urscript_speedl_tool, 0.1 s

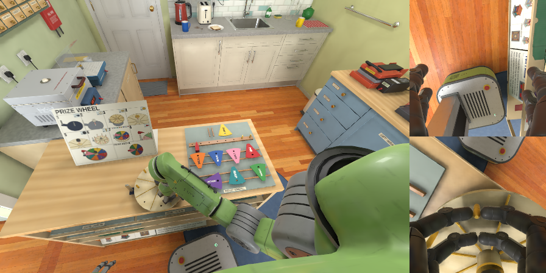R -124 714 239, 0 100 0, -70 0 -72, 8, tips 18 -13 130, 18 11 130, -18 8 130, -18 -8 130. L -413 927 -84, 0 100 0, -4 0 100, 126, tips 18 74 147, 18 -74 147, -18 -74 147, -18 74 147. Base. Head -20 52. Camera 1613, 2 79 62, 100 -2 0

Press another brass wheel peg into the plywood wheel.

speedl(in_tool([0.000, 0.000, 0.000, 0.00, 0.00, 0.00]), a=5) # right
rq_move(217) # right
set_thumb([0.000, 0.000, 0.000]) # right
set_index([0.000, 0.000, 0.000]) # right
set_middle([0.000, 0.015, 0.000]) # right
set_ring([0.000, -0.015, 0.000]) # right
speedl(in_tool([0.000, 0.000, 0.000, 0.00, 0.00, 0.00]), a=5) # left
rq_move(0) # left
set_thumb([0.000, 0.000, 0.000]) # left
set_index([0.000, 0.000, 0.000]) # left
set_middle([0.000, 0.000, 0.000]) # left
set_ring([0.000, 0.000, 0.000]) # left
set_base([0.000, 0.000, 0.00])
set_head([0.00, 0.00])
